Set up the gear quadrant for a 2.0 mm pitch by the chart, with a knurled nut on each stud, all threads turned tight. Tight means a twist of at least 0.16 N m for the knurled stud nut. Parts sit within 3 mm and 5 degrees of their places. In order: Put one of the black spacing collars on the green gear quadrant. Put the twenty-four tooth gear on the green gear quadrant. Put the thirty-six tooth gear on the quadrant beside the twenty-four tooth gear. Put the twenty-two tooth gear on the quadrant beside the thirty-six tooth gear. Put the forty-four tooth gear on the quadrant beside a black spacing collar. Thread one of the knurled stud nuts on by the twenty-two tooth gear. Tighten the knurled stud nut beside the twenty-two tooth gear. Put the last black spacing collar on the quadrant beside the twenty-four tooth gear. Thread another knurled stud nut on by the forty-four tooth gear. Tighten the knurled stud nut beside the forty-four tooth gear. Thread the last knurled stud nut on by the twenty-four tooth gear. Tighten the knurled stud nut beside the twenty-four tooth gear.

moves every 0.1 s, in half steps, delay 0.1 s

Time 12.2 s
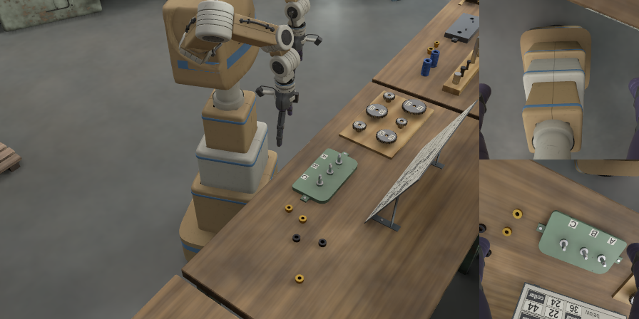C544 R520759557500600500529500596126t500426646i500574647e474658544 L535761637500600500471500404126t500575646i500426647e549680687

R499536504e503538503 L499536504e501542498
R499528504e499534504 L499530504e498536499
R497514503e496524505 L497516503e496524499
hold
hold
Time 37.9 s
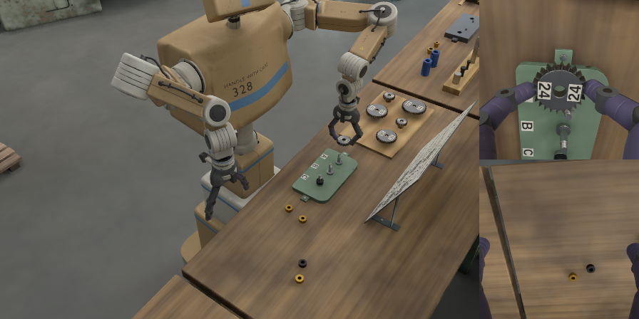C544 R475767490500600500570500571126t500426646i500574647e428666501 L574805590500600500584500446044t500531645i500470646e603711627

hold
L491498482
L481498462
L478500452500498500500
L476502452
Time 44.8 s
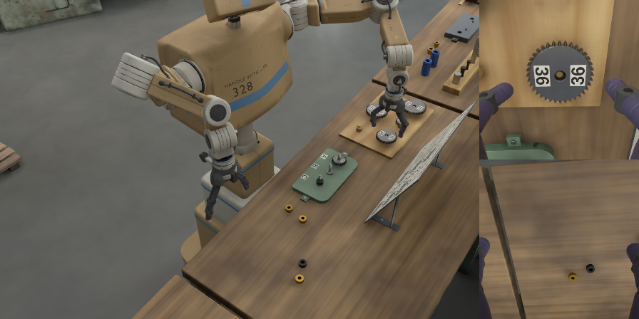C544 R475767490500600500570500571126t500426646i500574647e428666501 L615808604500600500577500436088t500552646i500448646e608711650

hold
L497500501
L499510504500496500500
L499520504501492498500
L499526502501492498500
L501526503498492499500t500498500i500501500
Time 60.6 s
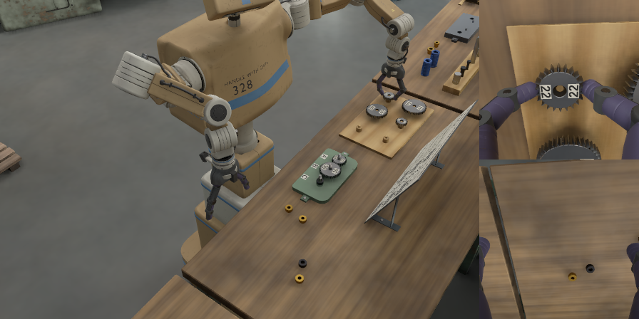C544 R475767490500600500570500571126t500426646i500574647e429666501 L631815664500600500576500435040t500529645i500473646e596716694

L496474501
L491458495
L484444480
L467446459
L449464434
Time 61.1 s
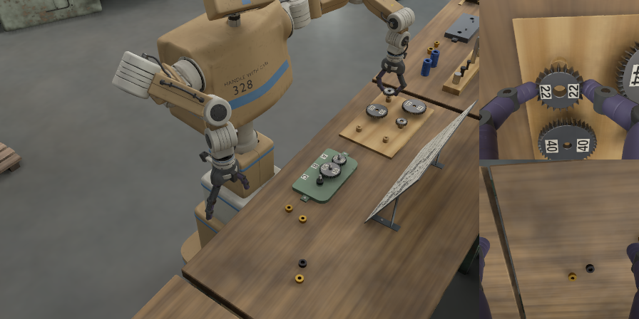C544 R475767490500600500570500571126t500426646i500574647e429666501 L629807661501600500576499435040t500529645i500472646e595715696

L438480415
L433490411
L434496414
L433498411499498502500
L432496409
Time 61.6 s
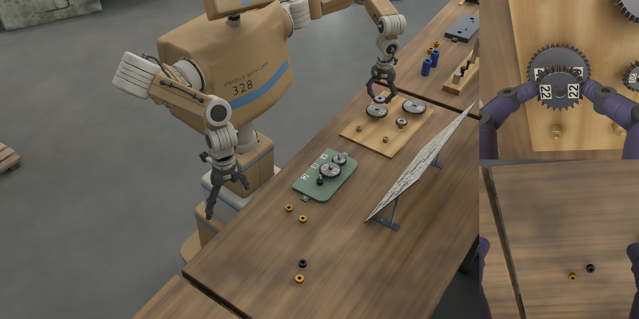C544 R475767490500600500570500571126t500426646i500574647e429666501 L614803640501600501576500435040t500529645i500472646e600713687

L432496413e529486410
L432496413
L433496411
L433496411
L434498416499498502500
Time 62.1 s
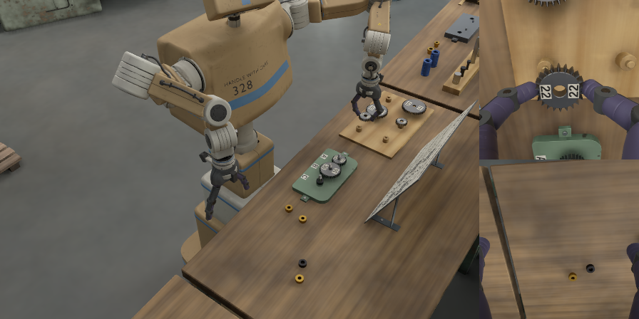C544 R475767490500600500570500571126t500426646i500574647e429666501 L598802618501600501577500436040t500529645i500472646e607710661

L434498414e492498389
L434496414e481482388
L436496415e469482388
L436496415e464492397
L436498415
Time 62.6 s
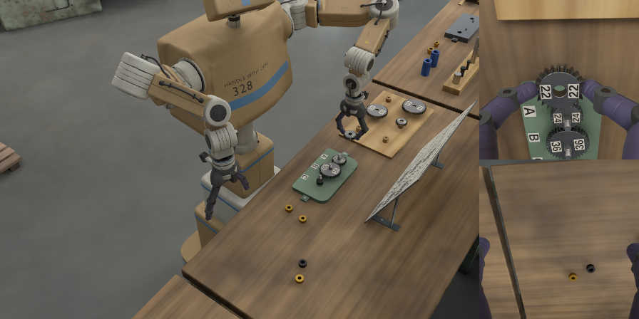C544 R475767490500600500570500571126t500426646i500574647e428666501 L578803591500600501577500437040t500529645i500473646e603708630

L436498415498498499500
L440500422
L448504436
L463510453
L480516472497498501500
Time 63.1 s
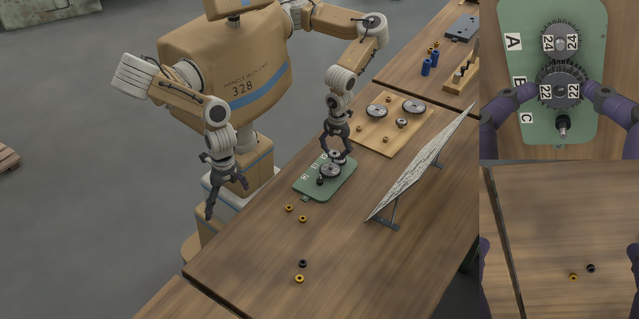C544 R475767490500600500570500571126t500426646i500574647e428666501 L562803569501600501578500437040t500529645i500472646e590710607

L491512489
L496504499
hold
hold
hold
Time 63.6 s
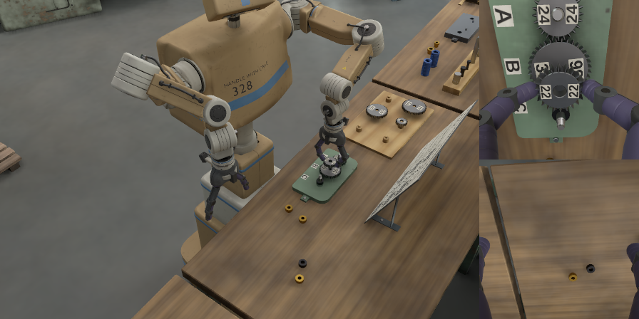C544 R475767490500600500570500571126t500426646i500574647e428666501 L559806565500600500578500438040t500529645i500473646e587713603

hold
hold
L502498505
L504498506
hold
hold
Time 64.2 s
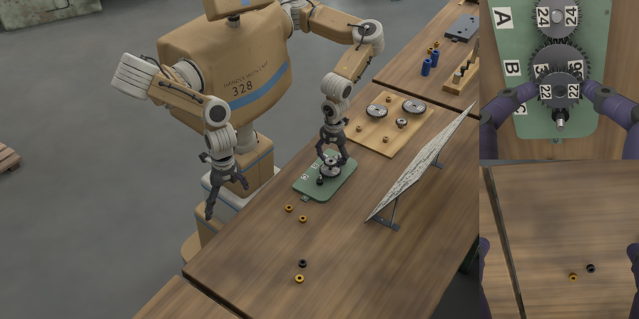C544 R475767490500600500570500571126t500426646i500574647e428666501 L559807565500600500578500438040t500529645i500473646e587713603

hold
L499500504500502500500
L498504506500504500500
L501506504
L501508504
L499508504
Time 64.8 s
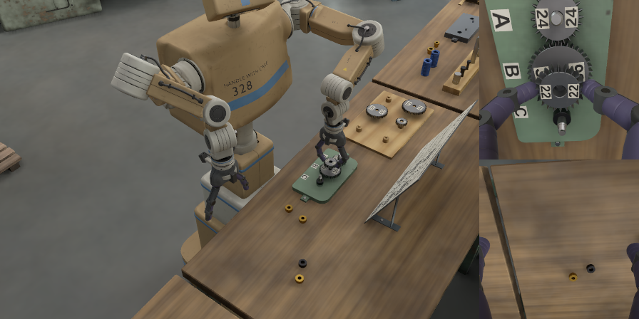C544 R475767490500600500570500571126t500426646i500574647e428666501 L559808565500600500577500437040t500529645i500473646e587713603

L499508502
L499508502
L499508504
L501508504
L501508503
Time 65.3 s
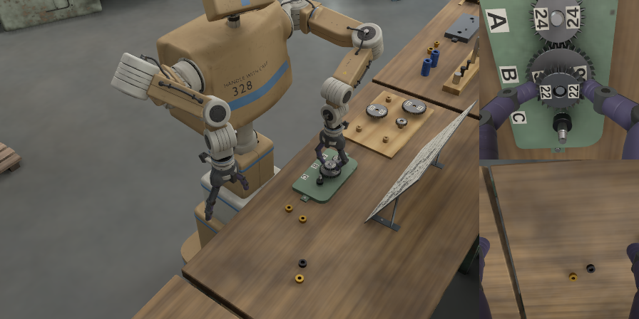C544 R475767490500600500570500571126t500426646i500574647e428666501 L559811566500600500577500437040t500529645i500473646e587716603

L499508502
L499508502
hold
L499500504
hold
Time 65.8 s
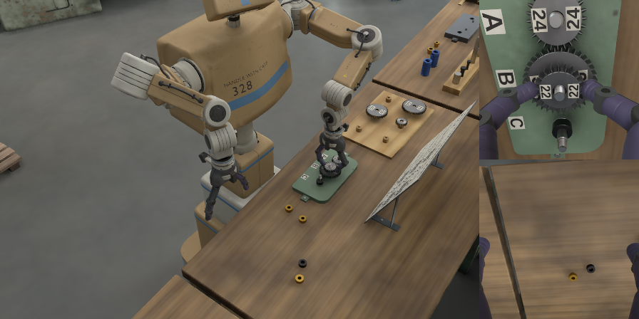C544 R475767490500600500570500571126t500426646i500574647e428666501 L559813566500600500577500436040t500529645i500473646e587717603

hold
L499496502
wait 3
L499498502t500485496i500523492
Lt500496499i500507498
L499500504t500501500i500499500
Lt500503500i500497500
Lt500505500i500494500
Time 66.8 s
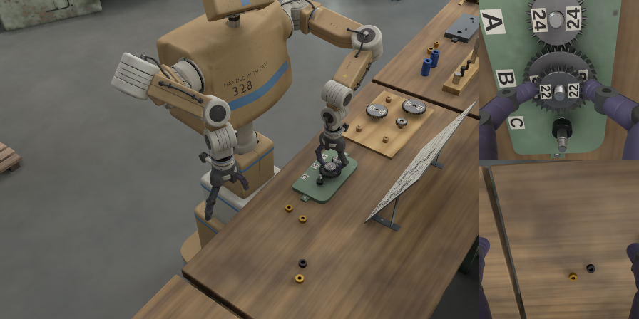C544 R475767490500600500570500571126t500426646i500574647e428666501 L559813566500600500577500437043t500531646i500472646e587717603

Lt500506500i500492500
Li500492501
Lt500502500i500493501
Lt500499500i500494501
L499498502
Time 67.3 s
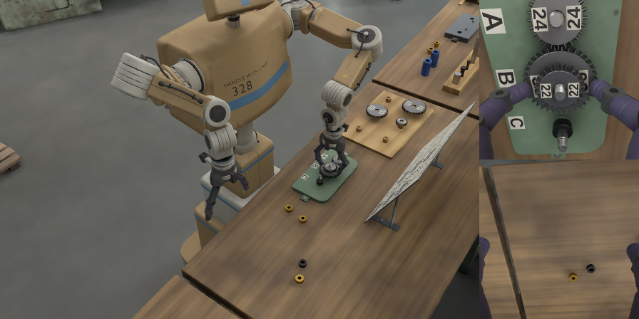C544 R475767490500600500570500571126t500426646i500574647e428666501 L559814566500600500577500437056t500537646i500465646e587717603

Li500497501
Li500502500
Li500504500
hold
hold
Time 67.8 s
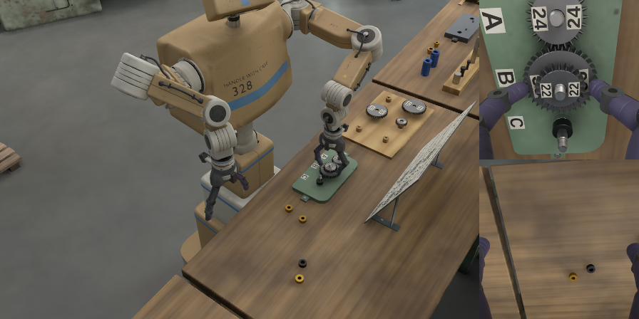C544 R475767490500600500570500571126t500426646i500574647e428666501 L559814565500600500577500437057t500536646i500463647e587717603

L501482504
L502466505
L516456516
L534452531t500506501i500494500
L555464550t500518501i500482500
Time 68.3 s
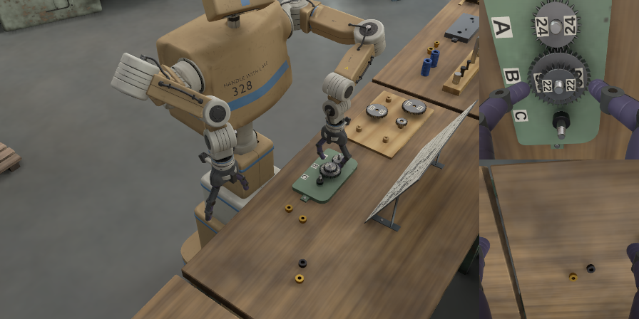C544 R475767490500600500570500571126t500426646i500574647e428666501 L562806568500600500577500437055t500536646i500464647e589713605

L570480566t500524500i500476500
L579492572
L581496572
L580498570t500502500i500497499e533490581
L581498572
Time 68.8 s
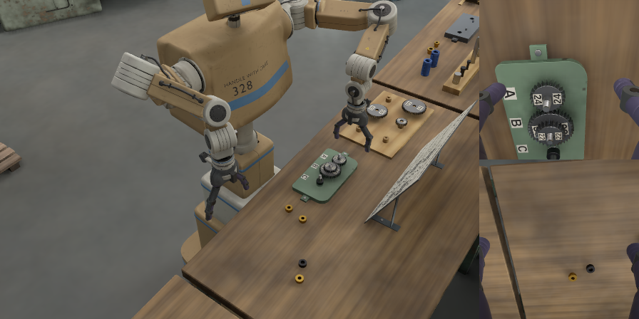C544 R475767490500600500570500571126t500426646i500574647e428666501 L582803585500600500577500437104t500561646i500440647e602709625

L581498572
L581498572
L581498572
L581496572
L581496572
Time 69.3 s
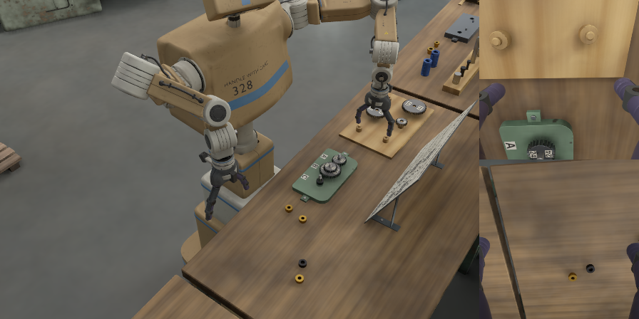C544 R475767490500600500570500571126t500426646i500574647e428666501 L604803604499600500577500436104t500560646i500440646e607708650

L581498572e496496554
L579498572
L580496570
L580496570
L580498570501498498500
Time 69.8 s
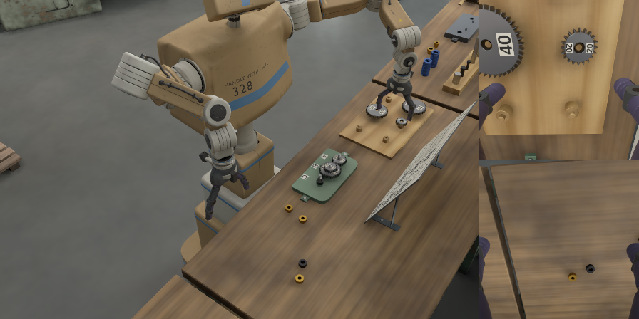C544 R475767490500600500570500571126t500426646i500574647e428666501 L627803623499600500577500437104t500560646i500440646e607708666

L578498569
L578500569
L565506558
L552512545
L533516528
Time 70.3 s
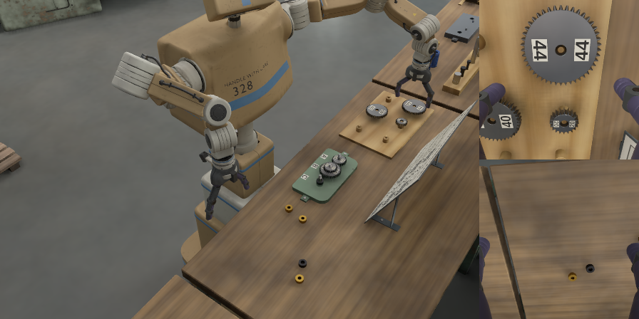C544 R475767490500600500570500571126t500426646i500574647e428666501 L648804641499600500578500437104t500560646i500440646e606710668

L516518514e503528484
L504512506
hold
hold
hold
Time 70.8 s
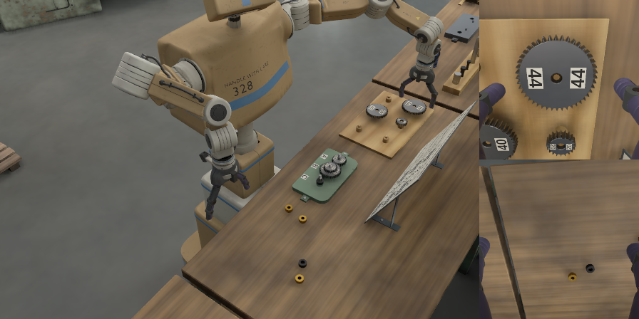C544 R475767490500600500570500571126t500426646i500574647e428666501 L652808644500600500578500437104t500560646i500440646e607715666

hold
L496496501
L494496498
L494494498
hold
L496496499
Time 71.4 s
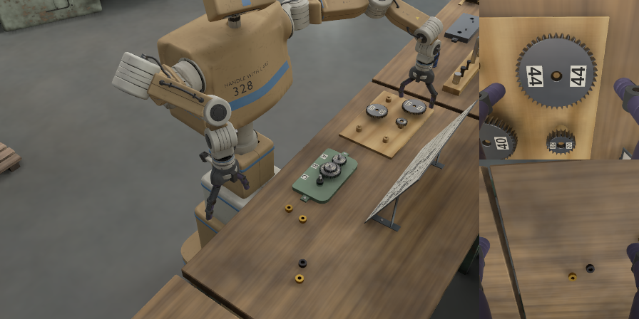C544 R475767490500600500570500571126t500426646i500574647e428666501 L651808644500600500578500437104t500560646i500440646e607714666

hold
hold
L495506502500498500500
L494518506500496500500
L496526507500494500500
L496526505500494500500t500496500i500503500
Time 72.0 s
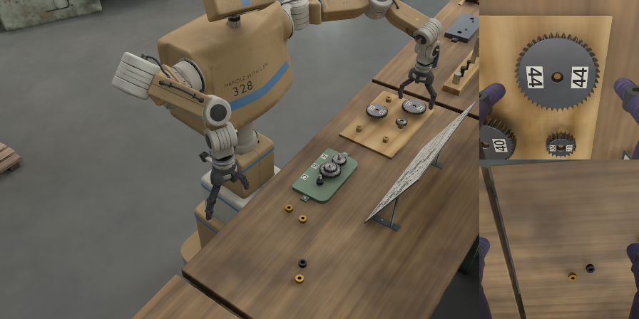C544 R475767490500600500570500571126t500426646i500574647e428666501 L651810644500600500579500438104t500560646i500440646e607716666

L497520501t500494500i500507501
L496514501t500498500i500502500
L496506501t500495501i500509501
Lt500502500i500499500
Lt500497500i500508500
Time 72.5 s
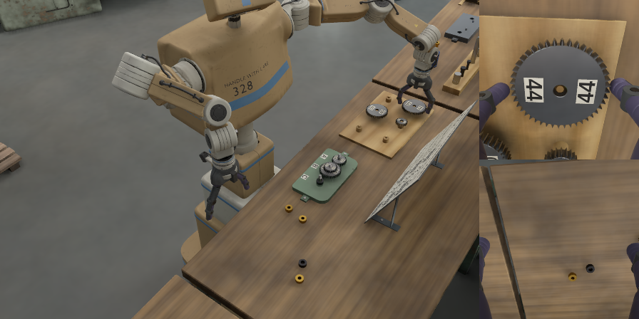C544 R475767490500600500570500571126t500426646i500574647e428666501 L651815645499600500580500440096t500556646i500444647e607719665

Lt500502499i500499499
Lt500496500i500503500
Lt500496500i500499500
Lt500495500
Lt500494500i500510500
Lt500485500i500525499
Lt500476498i500537495
Lt500475498i500535495
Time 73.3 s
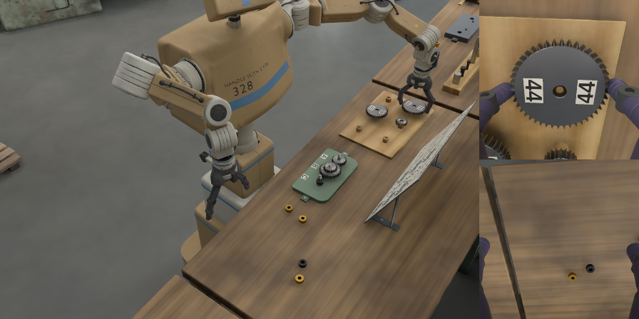C544 R475767490500600500570500571126t500426646i500574647e428666501 L651816645500600500580500440086t500553646i500450647e607719665

L498496499t500474498i500535494
hold
Li500536494
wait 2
L498482499
L494464498
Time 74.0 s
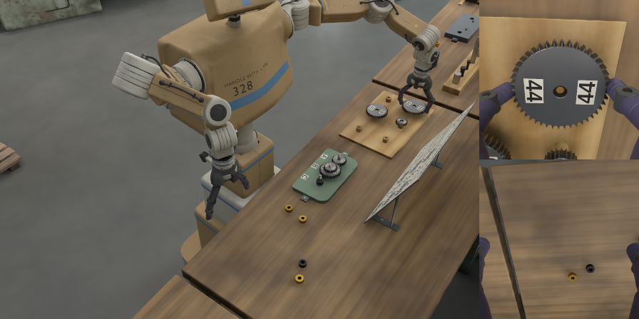C544 R475767490500600500570500571126t500426646i500574647e428666501 L651815645500600500580500440084t500552646i500451647e607719665

L486446491
L473438480
L450448460
L432464441500498500500
L423480434
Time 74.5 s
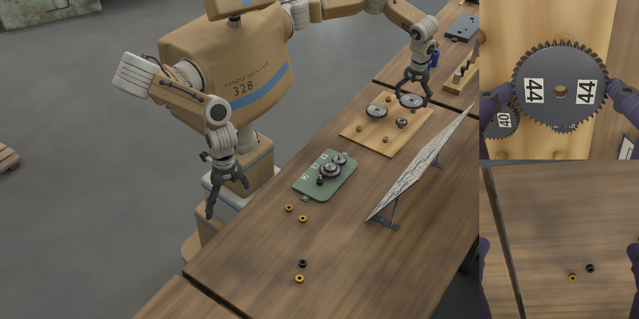C544 R475767490500600500570500571126t500426646i500574647e428666501 L643804638500600500580500441084t500552646i500451647e606713670

L422490431
L422494431e506494470
L420496430499498502500e509492463
L418496430
L420496432500498500500
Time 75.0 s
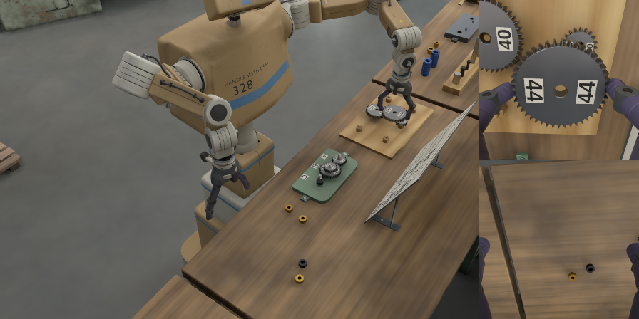C544 R475767490500600500570500571126t500426646i500574647e429666501 L623803619501600500581500442084t500552646i500451647e607711666

L420494432500498500500e504494438
L422494433499498502500e503486431
L420494430499498502500e499490423
L422494431499498502500
L422494433499498502500
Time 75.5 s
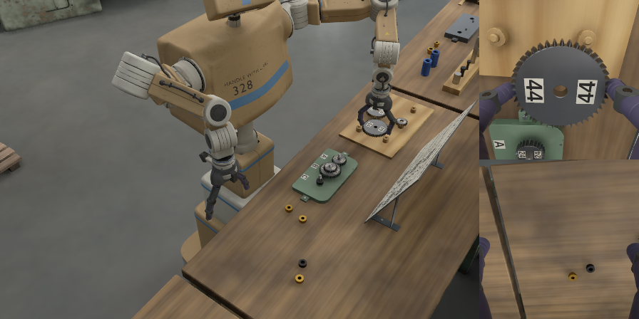C544 R475767490500600500570500571126t500426646i500574647e428666501 L601803600501600500583500444084t500552646i500451647e608709649

L422494433499498502500
L420496430500498500500e475494407
L424494432500498500500e468484409
L425492434e463490416
Re505500498 L423494435499498502500e456502417
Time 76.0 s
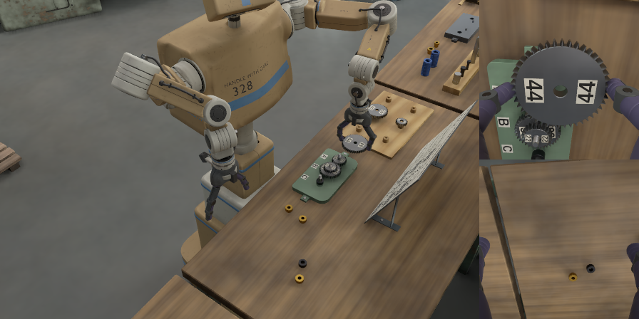C544 R475767490500600500570500571126t500426646i500574647e428666501 L582803583501600501584500445084t500552646i500451647e602709625

Re507500498 L422496433497496501500e450506419
Re507504498 L425496436e444506424
L423494434498498499500e435492425
Re507500498 L427496437e429492429
Re511496498 L435500444500498500500e434504441
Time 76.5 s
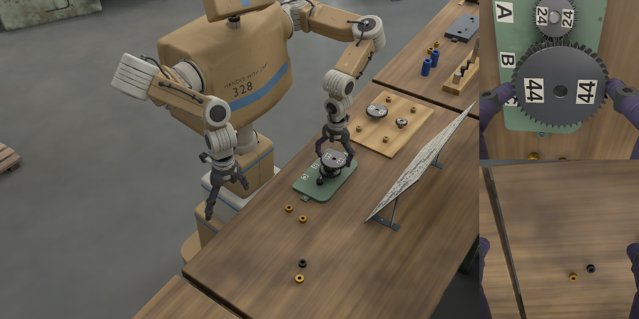C544 R475767490500600500570500571126t500426646i500574647e428666501 L559803562500600500585500448084t500552646i500451647e587709603

L449506457e447512457
Re504502499 L467514474497498501500e463518472
Re504500499 L483514488e479514487
L493508496498498499500
hold
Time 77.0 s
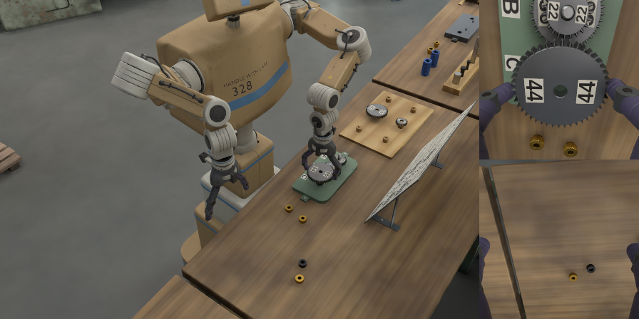C544 R475767490500600500570500571126t500426646i500574647e429665501 L549807553500600501586500449084t500552646i500451647e574712593

hold
hold
hold
L501494504
L502494507
L504494506
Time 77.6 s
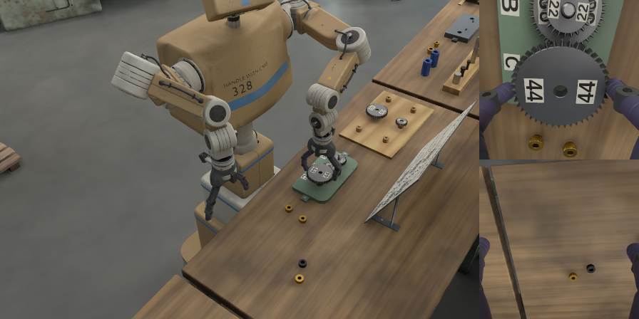C544 R475767490500600500570500571126t500426646i500574647e429665501 L549807553500600500586500449084t500552646i500451647e574712593

hold
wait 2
L499496504
L497500503500502500500
L497502503
L499504504
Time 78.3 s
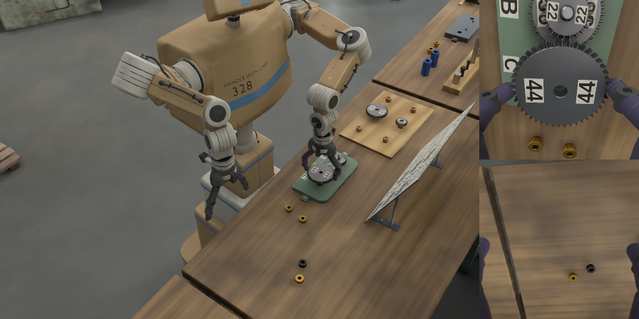C544 R475767490500600500570500571126t500426646i500574647e429665501 L549807553500600500586500449084t500552646i500451647e574712593

L501504504
L501504504
L499504504
L499504504
L501504503
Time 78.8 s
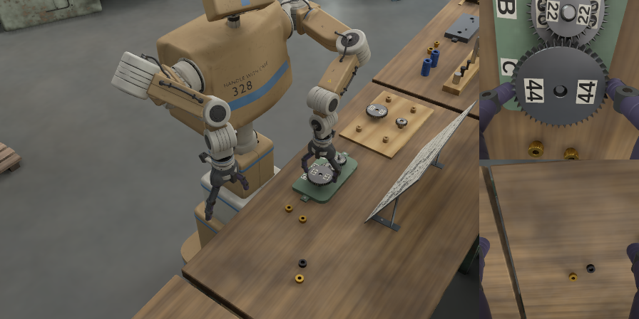C544 R475767490500600500570500571126t500426646i500574647e429665501 L549810553500600500586500449084t500552646i500451647e574714592

L501504503
L499506504
L499506504
L501504503
L501504503
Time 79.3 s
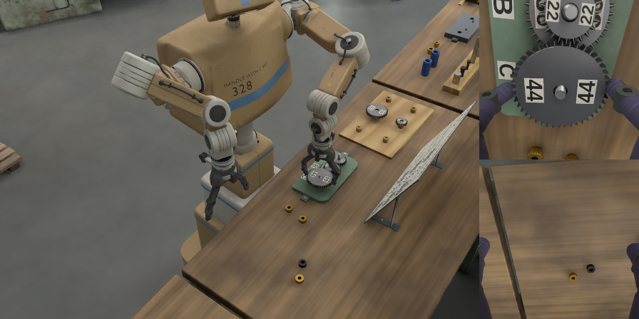C544 R475767490500600500570500571126t500426646i500574647e429665501 L549813553500600500586500449084t500552646i500451647e573716592

hold
L499498504
hold
hold
L499494502
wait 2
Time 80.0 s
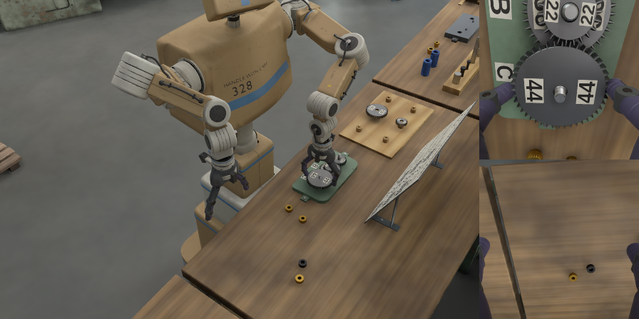C544 R475767490500600500570500571126t500426646i500574647e429665501 L549814553500600500586500449084t500552646i500451647e573717592

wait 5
L499498504t500478499i500531496
Lt500491500i500513500
L501498504t500501500i500499500
Lt500503500i500497500
Lt500504500i500496500
Lt500506500i500493500
Lt500504500
Lt500502500i500497500
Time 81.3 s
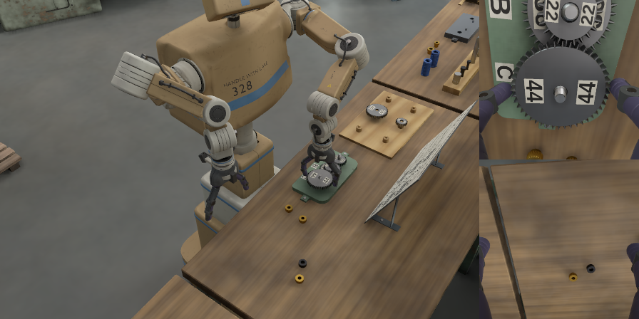C544 R475767490500600500570500571126t500426646i500574647e429665501 L549814553500600500586500449095t500557646i500446647e573717592

hold
Lt500499500
hold
L499490502
L499482502
L501468504
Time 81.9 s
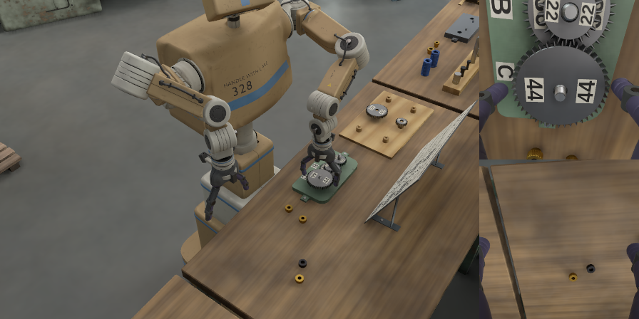C544 R475767490500600500570500571126t500426646i500574647e429665501 L549813553500600500586500449099t500558646i500443647e573717592

L501454504
L499452502
L499458502
L499474504
hold
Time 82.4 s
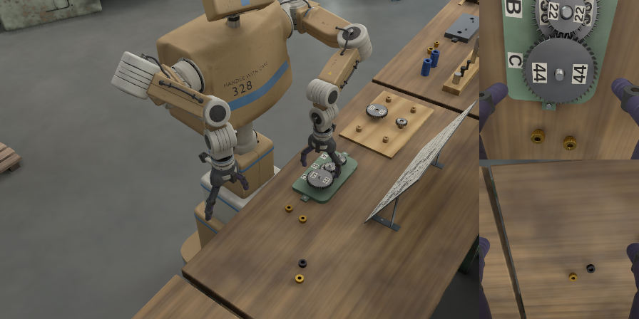C544 R475767490500600500570500571126t500426646i500574647e429665501 L549803553500600500586500449099t500558646i500443647e575710593

hold
hold
B500498498
B501492492
B502481483
B503470472
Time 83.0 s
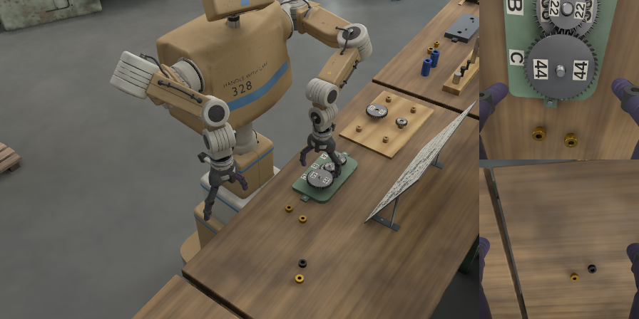C544 R474767490500600500571500571126t500426646i500574647e427665501 L548802552500600500586500448099t500558646i500443647e574709591

L495496496500500500500 B504460462
B505452455
B506443447
B505439443
B505436441
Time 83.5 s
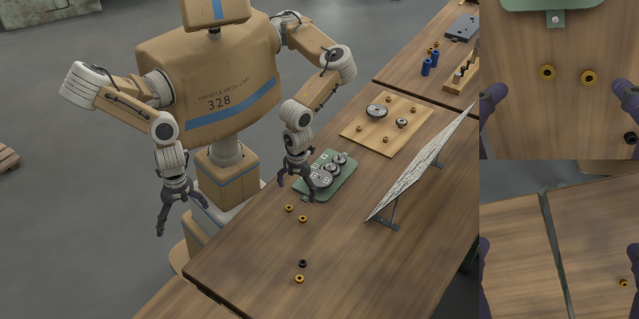C544 R444767476500600500580500560126t500426646i500574647e395665492 L526802528500600500578500437099t500558646i500443647e555709560

B505436440
B505436440
L502498505 B505439443
B505445449
B504451454
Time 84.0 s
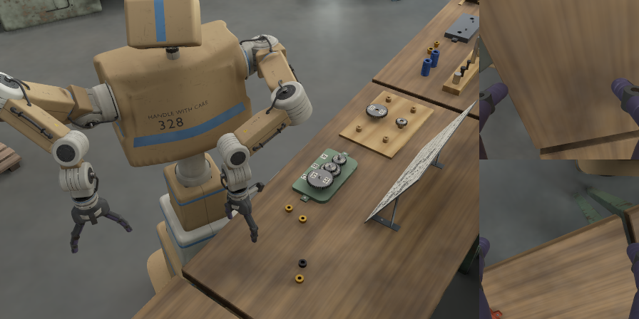C544 R386767461500600500592500539126t500426646i500574647e348665490 L478802492500600500560500420099t500558646i500443647e518709520

B504459462
B503471473
B502482483
B501492492
hold
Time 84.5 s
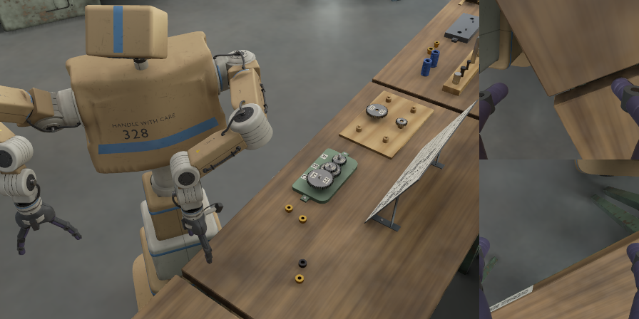C544 R355767460500600500596500527126t500426646i500574647e322665493 L451802479500600500549500413099t500558646i500443647e495709501

hold
hold
hold
L520498498500496500500t500488500i500511500
L547498493500490500500
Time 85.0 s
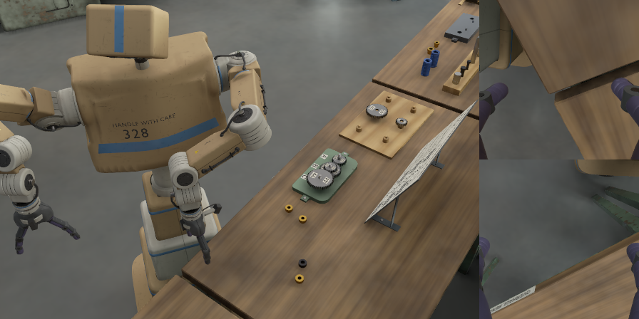C544 R355767460500600500596500527126t500426646i500574647e320665493 L450802478500600500549500413099t500558646i500443647e493709501

L570498488500488500500i500510500
L581498486500490500500t500496500i500511500
L591498482500490500500t500497500i500511500
L595498482500490500500t500495500i500511500
L599498481500488500500t500493500i500512500
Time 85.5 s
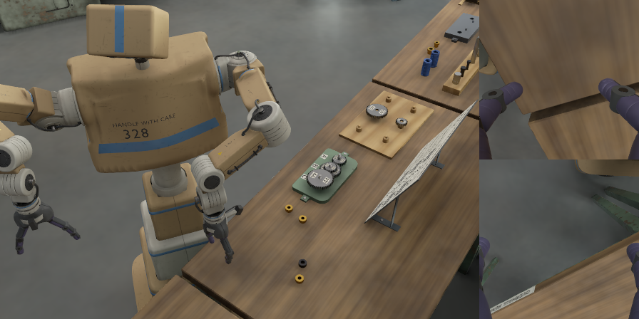C544 R355767460500600500596500527126t500426646i500574647e321665493 L469802474500600500557500418070t500545646i500459647e507709503

L599498481498488499500t500491500i500505500
L599498481498490499500t500489500i500506500
L599500483500490500500t500498500i500504499
L599500483500488500500t500493498i500516496
L599500481500488500500t500497499i500504499
